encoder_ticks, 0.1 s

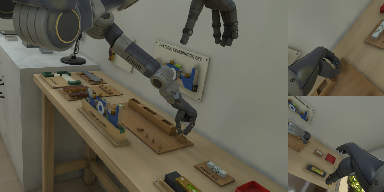R joints -27 107 54 109 -80 -113 -77, 411 -322 441, 0 0 -100, 100 0 0, 96, tips 15 -12 123, 21 106 124, 4 106 125, -13 107 122, -28 104 102. L joints -13 79 -123 38 77 -32 52, 636 -98 46, 0 0 -100, -94 34 0, 5, tips 15 -33 124, 24 -53 125, 7 -53 125, -10 -40 66, -22 -39 59. Torso joints 690. Base. Camera -96 -798 534, 56 75 -34, 82 -56 12
1741,3264,2665,3286,1141,763,1171,96,15,-12,123,21,106,124,4,106,125,-13,107,122,-28,104,102,1904,2946,646,2479,2926,1683,2645,5,15,-33,124,24,-53,125,7,-53,125,-10,-40,66,-22,-39,59,690,0,0,2048

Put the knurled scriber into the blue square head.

1741,3264,2665,3286,1141,763,1171,96,15,-12,123,21,106,124,4,106,125,-13,107,122,-28,104,102,1904,2946,646,2478,2926,1683,2645,0,15,-41,122,23,-48,124,6,-53,124,-10,-40,63,-21,-40,56,690,0,0,2048
